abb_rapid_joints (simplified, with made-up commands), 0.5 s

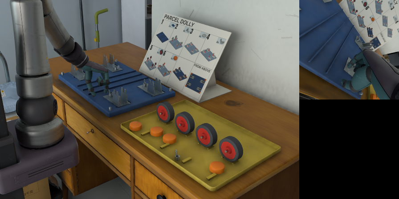R joints -55 9 -8 125 -56 44 86, 376 184 51, -1 -26 -97, 100 -3 0, 22, tips 15 19 124, 15 70 125, 6 43 74, -10 40 66, -21 39 60. Torso joints 524. Base. Camera -258 -977 661, 54 71 -44, 80 -60 0
MoveAbsJ [-55.3,9.1,-7.8,125.4,-55.5,44.4,85.6], v10, fine, tool0;
g_MoveTo 22.2;
Set_thumb [15.1,19.3,124.3];
Set_index [14.9,69.8,124.6];
Set_middle [5.9,43.3,73.7];
Set_ring [-9.8,39.9,65.9];
Set_little [-21.5,39.1,59.6];
Set_torso [523.6];
Set_base [0.0,0.0,0.0];

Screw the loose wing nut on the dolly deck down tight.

MoveAbsJ [-51.2,9.9,-10.3,124.7,-57.1,39.3,81.6], v80, fine, tool0;
g_MoveTo 23.2;
Set_thumb [15.2,19.5,124.3];
Set_index [15.5,73.3,125.3];
Set_middle [5.8,43.6,74.2];
Set_ring [-9.9,39.9,65.9];
Set_little [-21.3,39.1,59.7];
